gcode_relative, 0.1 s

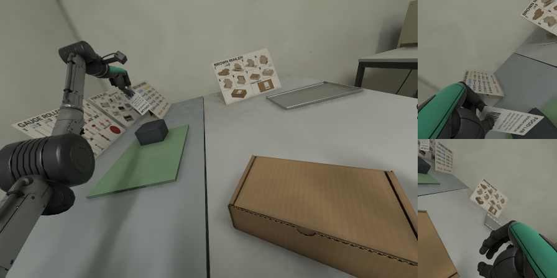R 572 -115 903, 36 22 -91, 78 46 42, 11, tips 15 34 124, 23 60 125, 6 60 126, -10 40 66, -21 39 59. L 737 647 978, 27 28 -92, -86 -35 -36, 0, tips 15 -44 122, 17 -52 124, 6 -45 63, -10 -43 56, -22 -41 51. Base. Head 29 2. Camera 306 44 1033, 74 49 -46, 43 -87 -24

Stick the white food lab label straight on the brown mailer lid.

T1 G91 G1 X0.0 Y0.0 Z0.0 A0.0 B0.0 C0.0 S10.3
T2 G91 G1 X-8.5 Y-14.4 Z-3.0 A0.0 B0.0 C-2.5 S0.4
